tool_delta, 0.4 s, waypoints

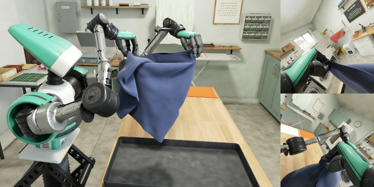R -50 221 1064, 27 93 25, 68 -37 64, 2, tips 15 34 124, 21 50 125, 1 52 127, -13 48 122, -28 49 109. L 240 223 1034, 27 87 -42, -47 50 73, 0, tips 17 -45 122, 22 -57 127, 4 -53 126, -13 -47 122, -28 -49 109. Base. Camera 879, 0 37 93, 100 0 0

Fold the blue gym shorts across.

R501501500500500500498t504534484i497480491m504488493r500499500l500501501 L500501499500500500500t502476488i497523490m501509495l500500500 B499568500
